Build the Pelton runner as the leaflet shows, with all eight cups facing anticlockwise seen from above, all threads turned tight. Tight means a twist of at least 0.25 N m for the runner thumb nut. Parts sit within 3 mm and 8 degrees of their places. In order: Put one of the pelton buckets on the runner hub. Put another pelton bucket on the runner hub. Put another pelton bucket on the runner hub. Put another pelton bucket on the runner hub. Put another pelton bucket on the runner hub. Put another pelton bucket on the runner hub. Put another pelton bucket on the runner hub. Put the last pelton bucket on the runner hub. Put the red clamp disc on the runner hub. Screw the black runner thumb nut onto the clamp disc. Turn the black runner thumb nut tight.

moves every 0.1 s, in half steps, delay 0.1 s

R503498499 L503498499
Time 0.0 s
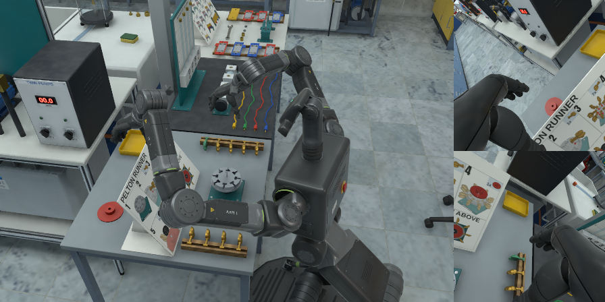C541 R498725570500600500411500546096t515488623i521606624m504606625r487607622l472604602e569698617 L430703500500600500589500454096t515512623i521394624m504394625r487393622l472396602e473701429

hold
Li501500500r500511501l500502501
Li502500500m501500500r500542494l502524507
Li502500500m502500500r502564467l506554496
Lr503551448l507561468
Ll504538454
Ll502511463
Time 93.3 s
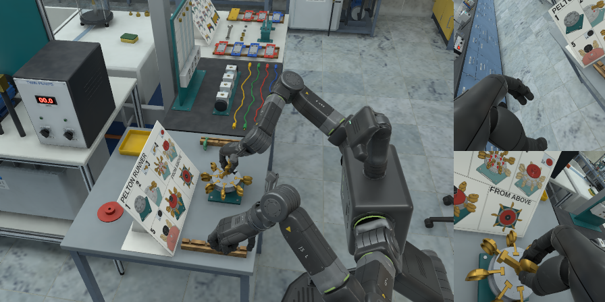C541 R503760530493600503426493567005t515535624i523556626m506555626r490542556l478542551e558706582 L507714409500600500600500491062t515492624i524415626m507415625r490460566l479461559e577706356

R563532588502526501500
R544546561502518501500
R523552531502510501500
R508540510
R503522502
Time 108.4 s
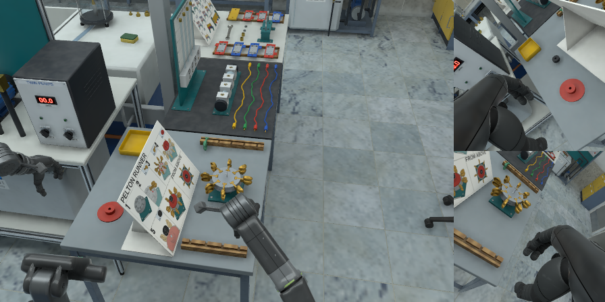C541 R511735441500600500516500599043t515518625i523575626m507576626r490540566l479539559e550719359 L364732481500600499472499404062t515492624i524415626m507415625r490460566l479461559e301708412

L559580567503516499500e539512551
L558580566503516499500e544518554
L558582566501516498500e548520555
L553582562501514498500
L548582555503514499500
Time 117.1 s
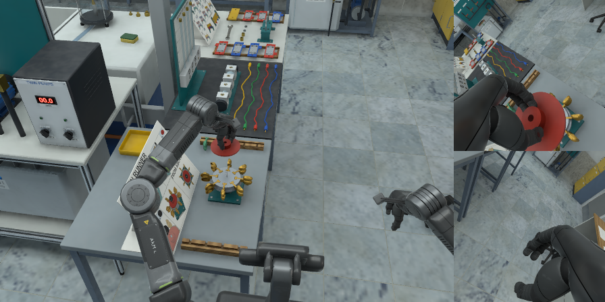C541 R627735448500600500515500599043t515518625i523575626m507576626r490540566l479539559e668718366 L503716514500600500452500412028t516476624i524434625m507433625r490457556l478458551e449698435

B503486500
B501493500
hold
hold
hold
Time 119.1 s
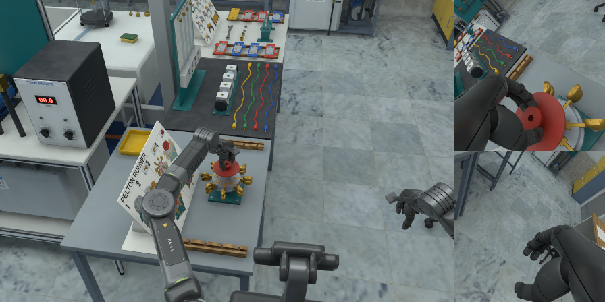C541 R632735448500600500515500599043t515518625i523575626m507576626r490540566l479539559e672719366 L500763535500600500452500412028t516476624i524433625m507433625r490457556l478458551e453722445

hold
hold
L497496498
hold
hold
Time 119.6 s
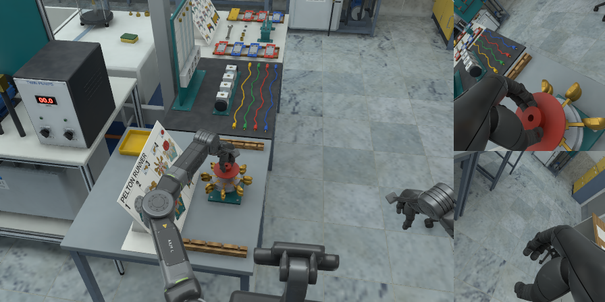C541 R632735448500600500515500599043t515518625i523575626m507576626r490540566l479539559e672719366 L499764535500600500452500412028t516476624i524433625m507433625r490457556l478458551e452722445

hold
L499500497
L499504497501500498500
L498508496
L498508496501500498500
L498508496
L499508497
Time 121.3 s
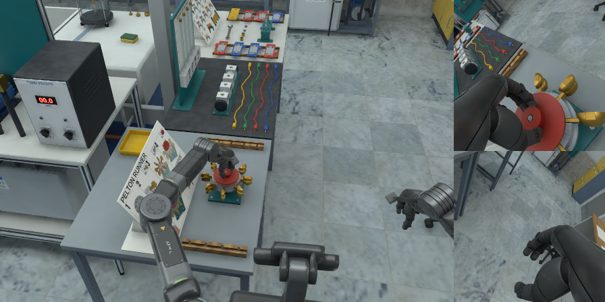C541 R632735448500600500515500599043t515518625i523575626m507576626r490540566l479539559e672719366 L499772535501600501452501412028t515476624i524434625m507432625r490457556l478458551e450726445

L498506499
hold
hold
L499500497
hold
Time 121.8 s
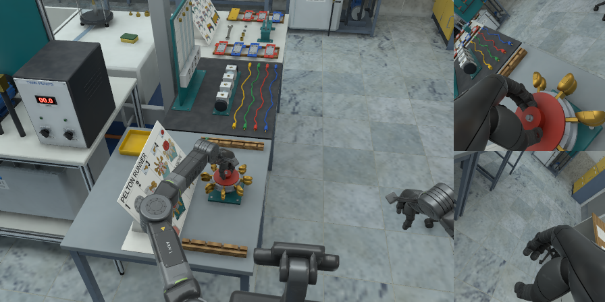C541 R632735448500600500515500599043t515518625i523575626m507576626r490540566l479539559e672719366 L499773535501600501452501412028t515476624i524434625m507433625r490457556l478458551e450726445

hold
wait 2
Lt501484496i499507498m500508497
Lt500497500i500501500m500501500
Lt500501500i500499500m500499500
L498492499t500501500i500499500m500499500
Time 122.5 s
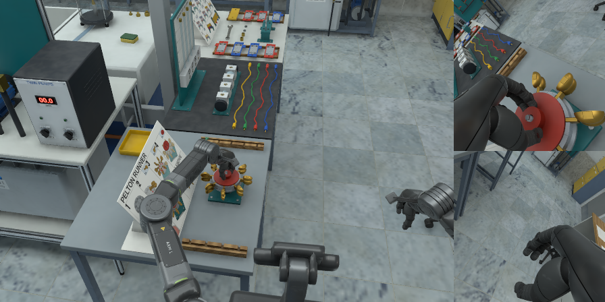C541 R632735448500600500515500599043t515518625i523575626m507576626r490540566l479539559e672719366 L500773535501600501452501412030t515478624i524433626m507432626r490457556l478458551e450727445

L498472499t500502500i500498500m500498500e506482499
L500446496t500502500i500497500m500498500
L503420488500504500500t500507500i500492500m500493500r500502502l500501502
L508404479500508500500t500511500i500487500m500488500r500501504l500501503
L515396469500510500500i500488500m500489500r500502507l501503504
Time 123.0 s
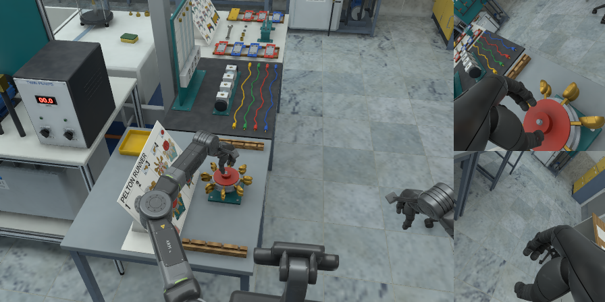C541 R632735448500600500515500599043t515518625i523575626m507576626r490540566l479539559e672719366 L500758533501600501450501413046t514485624i524424626m507424626r490458558l478459553e451720444

L520394461500514500500l501501505e508450488
L523392457499516502500t501501500r500500504
L523388457499516502500r500500502l500500503
L521392456499516502500r500500502
L520400458499516502500l500500502
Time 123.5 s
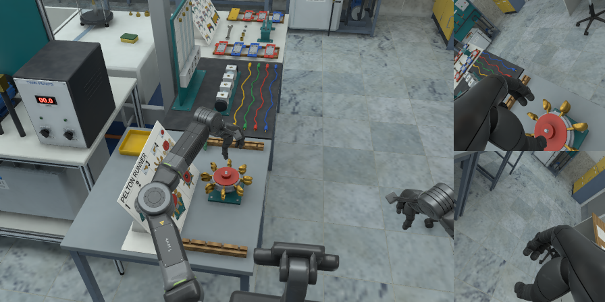C541 R632735448500600500515500599043t515518625i523575626m507576626r490540566l479539559e672719366 L506732523500600500440500420058t515490624i524417626m507417626r490459564l478461558e453709441

L516420468500512500500r500500502
L511444476498508499500r500501501e520472491
L503472488
L502488494500502500500
hold
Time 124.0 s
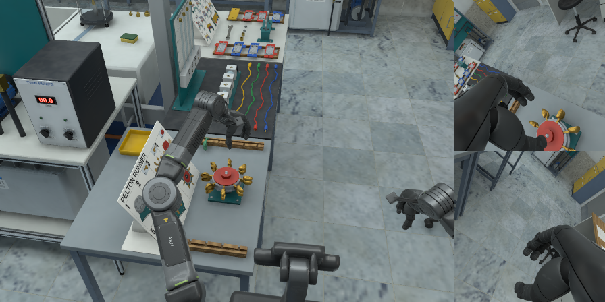C541 R632735448500600500515500599043t515518625i523575626m507576626r490540566l479539559e672718366 L510716517500600500433500426058t515489624i524417626m507417626r490460566l478461559e458701439

L497496498
hold
hold
hold
B500505500
B500513500
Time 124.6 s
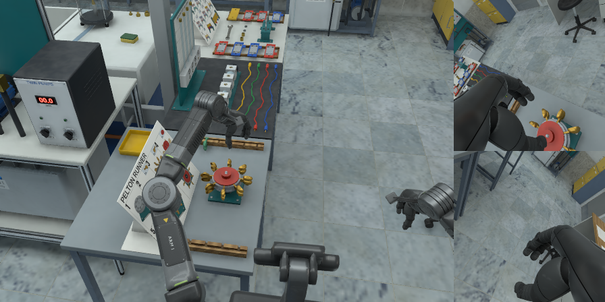C541 R632735448500600500515500599043t515518625i523575626m507576626r490540566l479539559e672719366 L510716517500600500433500426058t515489624i524417626m507417626r490460566l478461559e458701439

B500522500
B500531500
B500540499
B500547499
B500554499
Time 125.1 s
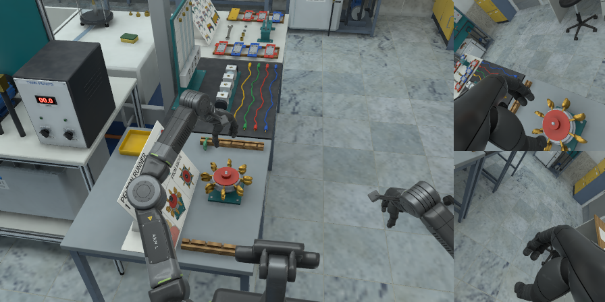C541 R619735450500600500515500599043t515518625i523575626m507576626r490540566l479539559e658718368 L496716519500600500433500426058t515489624i524417626m507417626r490460566l478461559e445701441

B500559500
B499563499
B499565499
B500567499
B500567500
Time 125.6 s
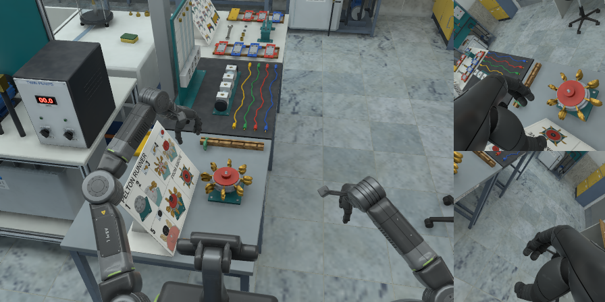C541 R583735455500600500516500599043t515518625i523575626m507576626r490540566l479539559e618718373 L460716524500600500433500426058t515489624i524417626m507417626r490460566l478461559e405701447

B500567500
B500565499
B500562499
B499558499
B499552499
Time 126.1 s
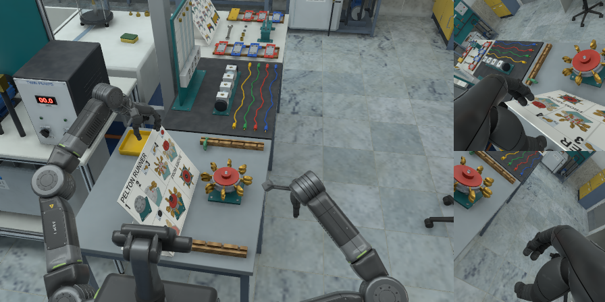C541 R551735460500600500516500599043t515518625i523575626m507576626r490540566l479539559e590719377 L429716529500600500432500426058t515489624i524417626m507417626r490460566l478461559e377701452

B500545500
B500538500
B500530500
B500520499
B500511500
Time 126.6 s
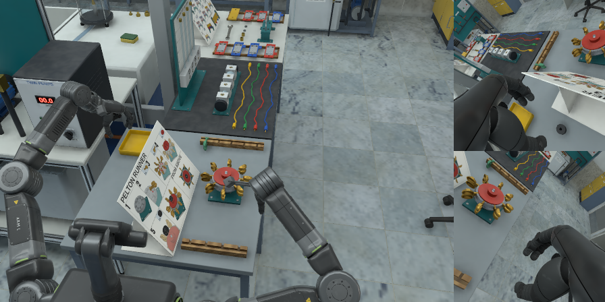C541 R526735464500600500516500599043t515518625i523575626m507576626r490540566l479539559e565719381 L404716533500600500432500426058t515489624i524417626m507417626r490460566l478461559e353701456

hold
hold
hold
hold
hold
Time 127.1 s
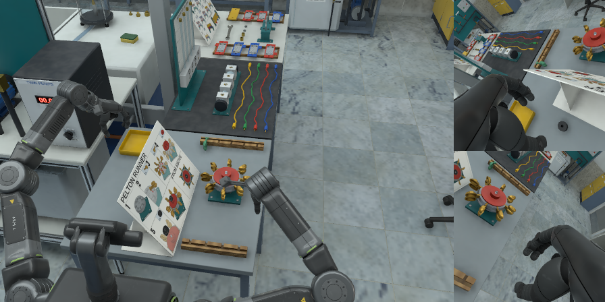C541 R526735463500600500516500599043t515518625i523575626m507576626r490540566l479539559e565719381 L404716533500600500432500426058t515489624i524417626m507417626r490460566l478461559e352701456

L497520505
L499546513
L500572522
L501590529
L500602533e494544517
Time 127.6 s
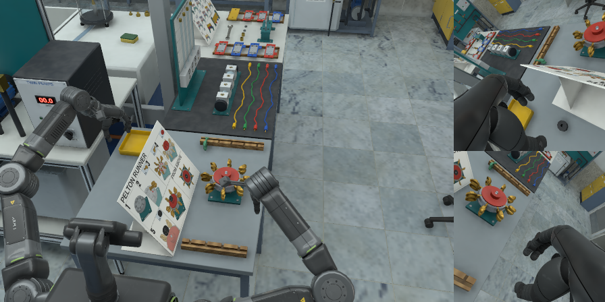C541 R526735463500600500516500599043t515518625i523575626m507576626r490540566l479539559e565719381 L404728537500600500432500426058t515489624i524417626m507417626r490460566l478461559e350708459

L500604533
L501604532
L499604531
L500598526501502498500
L500594522e507544512
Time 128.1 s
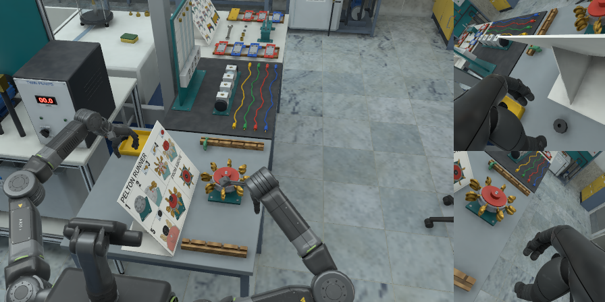C541 R526735464500600500516500599043t515518625i523575626m507576626r490540566l479539559e565718381 L404754545500600500432500426058t515489624i524417626m507417626r490460566l478461559e350719462

L500586514
L499578509
L498562503
L497544501
L498524499
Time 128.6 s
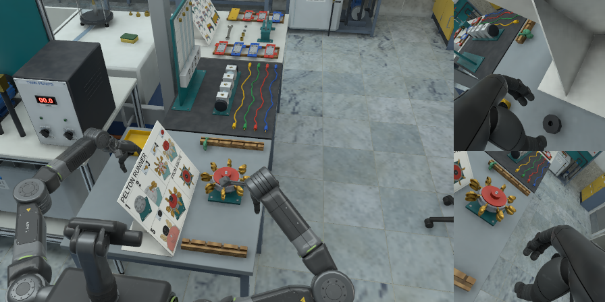C541 R526735464500600500516500599043t515518625i523575626m507576626r490540566l479539559e565719381 L405777550500600500432500427058t515489624i524417626m507417626r490460566l478461559e350730465

L499508497
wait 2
L498498499
hold
L498500499t500497500i500502500m500503500
L499514497t500495500i500505500m500506500
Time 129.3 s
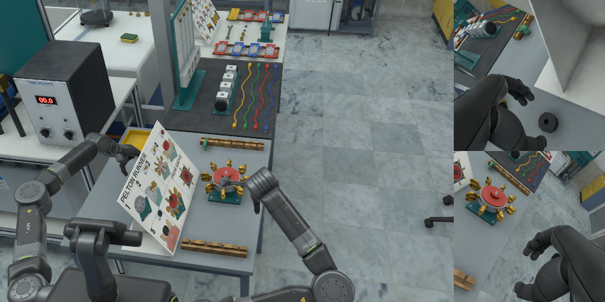C541 R526735464500600500516500599043t515518625i523575626m507576626r490540566l479539559e565719381 L405781550500600500432500427058t515489624i524417626m507417626r490460566l478461559e350732465

L499530497
L498544499t500496500i500505500m500506500
L498548499t500496500i500505500m500506500e503520502
L499542497t500496500i500506500m500506500e502514501
L498532496t500496500i500506500m500506500
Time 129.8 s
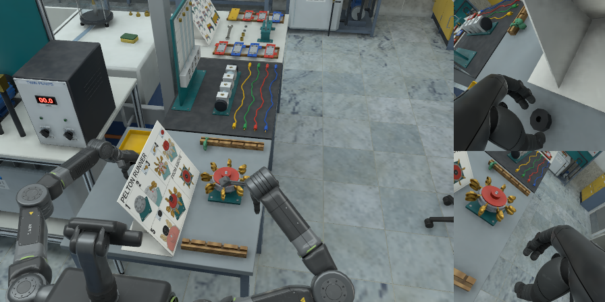C541 R526735464500600500516500599043t515518625i523575626m507576626r490540566l479539559e565719381 L405789550500600500432500427044t515484624i524423626m507425626r490460566l478461559e350736465

L497516498t499496500i500506500m500506500
L498502499t499496500i500506500m500506500
Lt500495500i500506500m500506500
Lt500500499i500507500m500501499
Lt500495499i499503499m500503498
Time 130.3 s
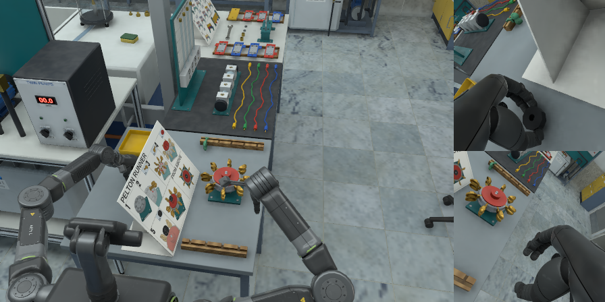C541 R526735463500600500516500599043t515518625i523575626m507576626r490540566l479539559e565719381 L405794550500600500432500427032t515480625i524432626m507433626r490460566l478461559e350738465

Lt501487497i499504498m499506497r500499498l501500498
Lt502481497i499505498m499507498r500500497
Lt501486497m500506498l501499497
Lt501487498r500500497
Lt501488498m500507498r500500497l501500498
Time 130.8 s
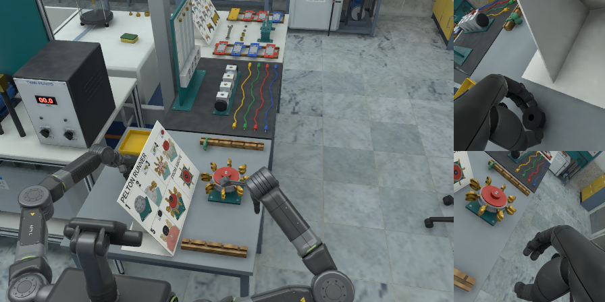C541 R526735464500600500516500599043t515518625i523575626m507576626r490540566l479539559e565719381 L405794550500600500432500427030t515478624i524433626m506433625r490460563l479460557e350738465

Ll500500498
Lr500500497l500500498
L498494499
L498474499r500499497l500499498
L499448497
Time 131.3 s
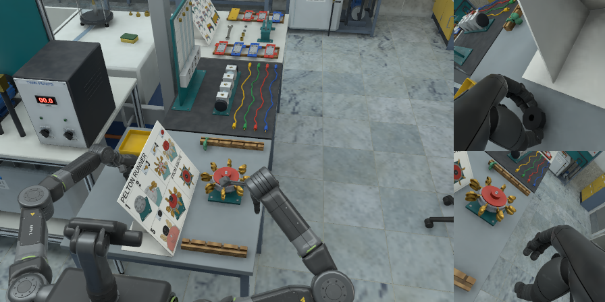C541 R526735464500600500516500599043t515518625i523575626m507576626r490540566l479539559e565719381 L405793550500600500432500427030t515479624i524433625m506434626r490460559l479460554e350738465

L499424494
L498412492r500499498l500499498
L496402488e497452493
L495400485e496448491
L494398480r500498499e495450490
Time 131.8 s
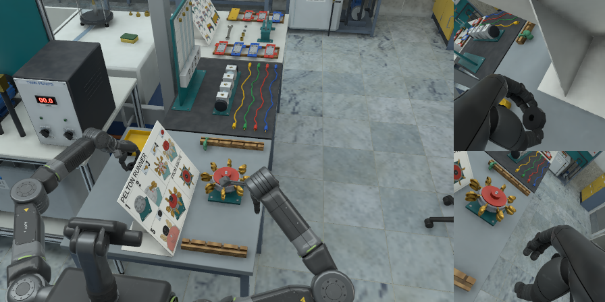C541 R526735464500600500516500599043t515518625i523575626m507576626r490540566l479539559e565719381 L404771548500600500432500427030t515479624i524433625m506434626r490458556l478458551e349729464

L495398475e494452487
L494390472
L493392470t501486497
L492388469
L492390469e508450484
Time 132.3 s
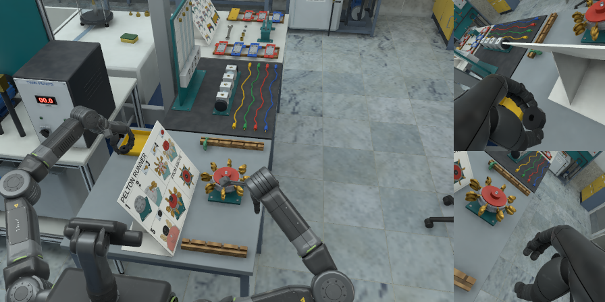C541 R526735463500600500516500599043t515518625i523575626m507576626r490540566l479539559e565719381 L403741541500600500432500427030t515478624i524433625m506434626r490457556l478458551e347713460

L494390468e515446484
L493398470e519452486
L495422475e518464490
L496448483
L496474491
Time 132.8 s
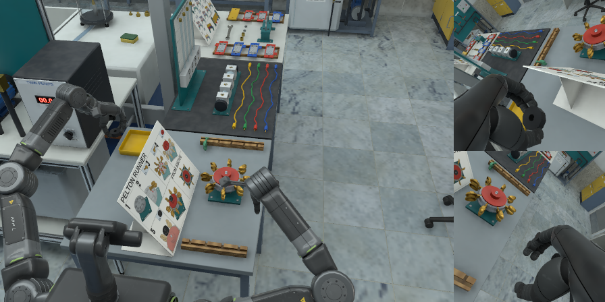C541 R526735463500600500516500599043t515518625i523575626m507576626r490540566l479539559e565718381 L402717534500600500432500427030t515478624i524433626m506434626r490457556l478458551e351702456

L498488496
hold
hold
hold
B500498500
B500493500
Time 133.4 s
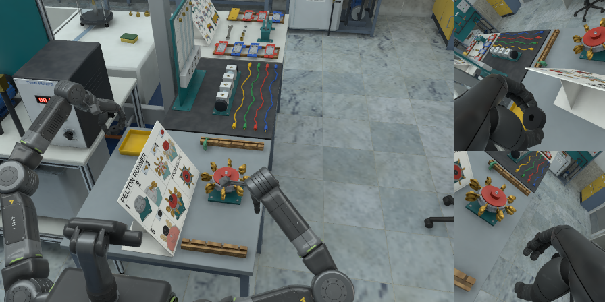C541 R526735464500600500516500599043t515518625i523575626m507576626r490540566l479539559e565718381 L402716534500600500432500427030t515478624i524433626m506434626r490457556l478458551e352701456

B500485500
B500476500
B501468500
B501462500
B500456500
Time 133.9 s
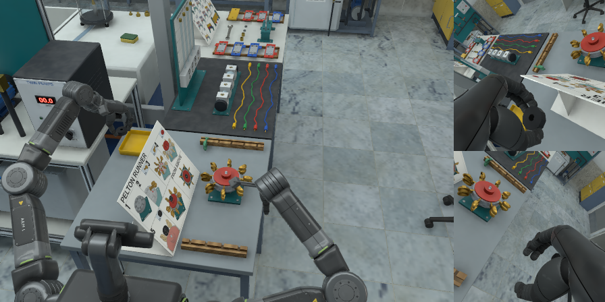C541 R537735462500600500516500599043t515518625i523575626m507576626r490540566l479539559e579719379 L414716532501600500432500427030t515478624i524433626m506434626r490457556l478458551e366701454

B500450501
B501445501
B501442501
B501438500
B501437500
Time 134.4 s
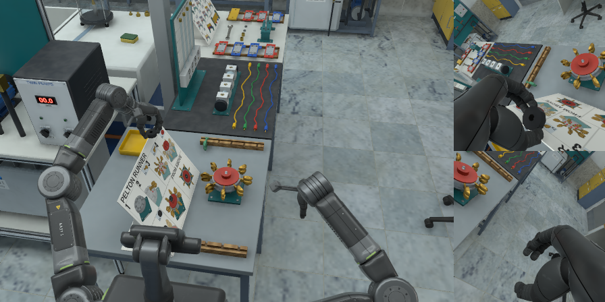C541 R563735458500600500516500599043t515518625i523575626m507576626r490540566l479539559e602718376 L439716528501600500432500427030t515478624i524433626m506434626r490457556l478458551e389701450

B501436500
B501437501
B501438501
B501440500
B501444500
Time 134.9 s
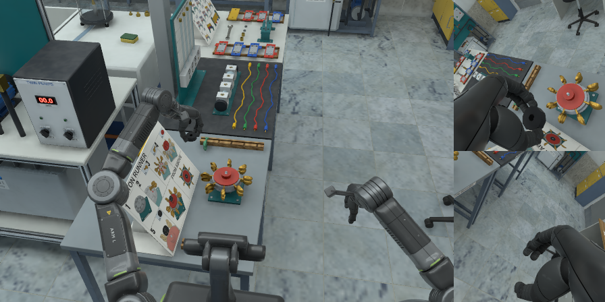C541 R601735453500600500516500599043t515518625i523575626m507576626r490540566l479539559e643718370 L477716523500600500432500427030t515478624i524433626m506434626r490457556l478458551e430701444

B500449500
B500454501
B501460501
B501466500
B500473500
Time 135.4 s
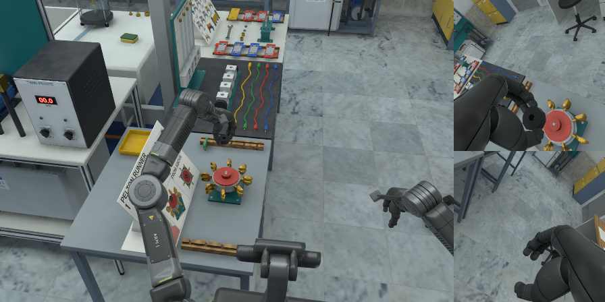C541 R625735450500600500515500599043t515518625i523575626m507576626r490540566l479539559e664718368 L500716519500600500432500427030t515478624i524433626m506434626r490457556l478458551e450701441

B500481500
B500490500
hold
hold
hold
